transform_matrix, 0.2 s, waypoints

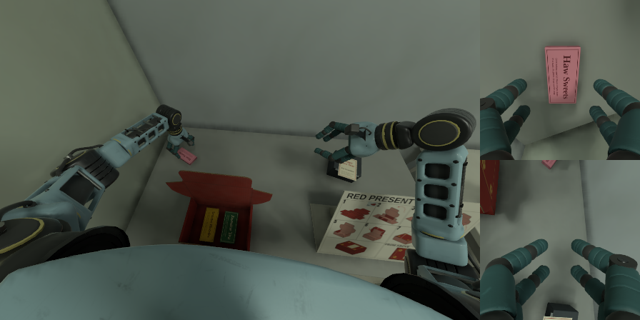R 445 -196 1118, 35 55 -75, 91 0 42, 26, tips 19 -21 131, 19 21 131, -19 21 131, -19 -21 131. L 547 354 860, 5 9 -99, -89 46 -1, 77, tips 19 47 131, 19 -46 131, -19 -46 131, -19 46 131. Base. Head 8 58. Camera 122 10 1497, 52 7 -85, 14 -99 0
right matrix: -0.229 0.908 0.352 0.445 0.833 -0.005 0.553 -0.196 0.504 0.420 -0.755 1.118; gripper: 0.026; thumb: 0.019 -0.021 0.131; index: 0.019 0.021 0.131; middle: -0.019 0.021 0.131; ring: -0.019 -0.021 0.131
left matrix: -0.462 -0.885 0.054 0.547 -0.881 0.465 0.088 0.354 -0.103 -0.007 -0.995 0.860; gripper: 0.077; thumb: 0.019 0.047 0.131; index: 0.019 -0.046 0.131; middle: -0.019 -0.046 0.131; ring: -0.019 0.046 0.131
base: 0.000 0.000 0.000
head: 0.141 1.010

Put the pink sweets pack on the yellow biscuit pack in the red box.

right matrix: -0.229 0.907 0.352 0.445 0.832 -0.005 0.554 -0.196 0.505 0.420 -0.754 1.118; gripper: 0.027; thumb: 0.019 -0.021 0.132; middle: -0.019 0.021 0.130
left matrix: -0.448 -0.893 0.050 0.545 -0.888 0.451 0.095 0.356 -0.108 -0.001 -0.994 0.856; middle: -0.019 -0.047 0.131; ring: -0.019 0.047 0.131
